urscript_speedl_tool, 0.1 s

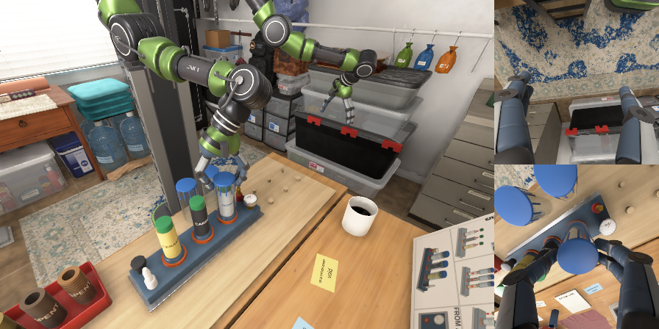R -61 366 431, 0 100 0, 94 0 34, 50, tips 0 -33 145, 12 34 146, -12 34 146. L 389 414 940, 0 100 0, -55 0 84, 126, tips 0 75 145, 12 -74 147, -12 -74 147. Base. Camera 1383, 0 59 81, 100 1 0

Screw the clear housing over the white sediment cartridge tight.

speedl(in_tool([0.001, 0.001, -0.004, 0.01, -0.02, -0.38]), a=5) # right
rq_move(147) # right
set_thumb([0.000, -0.010, 0.002]) # right
set_index([0.000, 0.016, 0.000]) # right
set_middle([0.000, 0.016, 0.000]) # right
speedl(in_tool([0.000, 0.000, 0.000, 0.00, 0.00, 0.00]), a=5) # left
rq_move(0) # left
set_thumb([0.000, 0.000, 0.000]) # left
set_index([0.000, 0.000, 0.000]) # left
set_middle([0.000, 0.000, 0.000]) # left
set_base([0.000, 0.000, 0.00])
